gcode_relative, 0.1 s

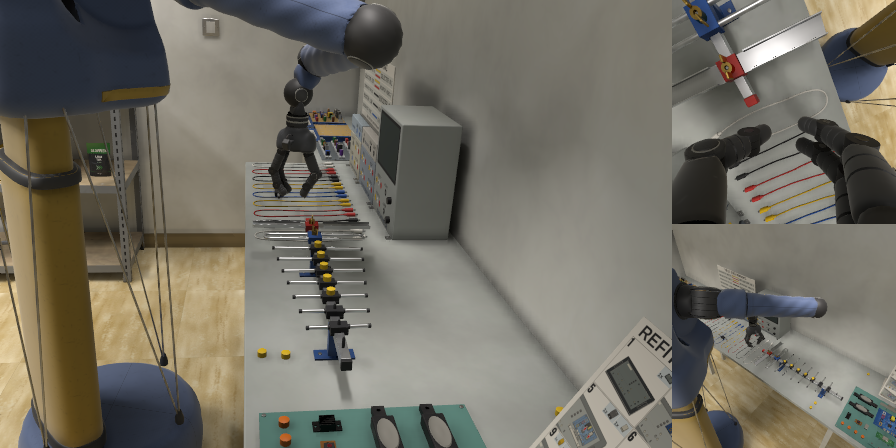R 424 -360 148, -1 0 -100, -45 89 0, 33, tips 0 -28 176, 15 27 178, -15 27 178. Base. Camera -588 -1599 676, 64 67 -37, 74 -67 6

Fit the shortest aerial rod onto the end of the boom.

G91 G1 X13.7 Y22.2 Z-0.6 A0.0 B0.0 C2.8 S32.5
